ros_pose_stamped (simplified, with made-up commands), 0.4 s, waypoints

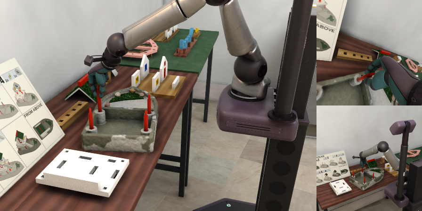R 586 164 134, 0 -2 -100, 88 -48 1, 6, tips 15 35 124, 23 56 125, 7 55 125, -10 43 56, -22 42 51. Camera 50 1208 635, 25 -87 -43, -96 -29 1
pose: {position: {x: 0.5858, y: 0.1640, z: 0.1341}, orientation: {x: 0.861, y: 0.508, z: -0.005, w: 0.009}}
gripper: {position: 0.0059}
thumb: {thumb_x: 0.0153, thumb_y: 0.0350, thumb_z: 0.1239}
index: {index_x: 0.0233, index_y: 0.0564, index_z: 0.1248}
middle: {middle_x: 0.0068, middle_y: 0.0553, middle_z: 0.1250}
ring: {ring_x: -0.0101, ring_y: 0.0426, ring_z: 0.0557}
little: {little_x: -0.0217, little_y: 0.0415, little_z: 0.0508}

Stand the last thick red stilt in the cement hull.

pose: {position: {x: 0.5850, y: 0.1642, z: 0.1222}, orientation: {x: 0.861, y: 0.508, z: -0.006, w: 0.008}}
gripper: {position: 0.0000}
thumb: {thumb_x: 0.0155, thumb_y: 0.0451, thumb_z: 0.1209}
index: {index_x: 0.0224, index_y: 0.0519, index_z: 0.1241}
middle: {middle_x: 0.0063, middle_y: 0.0496, middle_z: 0.1224}
ring: {ring_x: -0.0103, ring_y: 0.0429, ring_z: 0.0554}
little: {little_x: -0.0210, little_y: 0.0407, little_z: 0.0516}
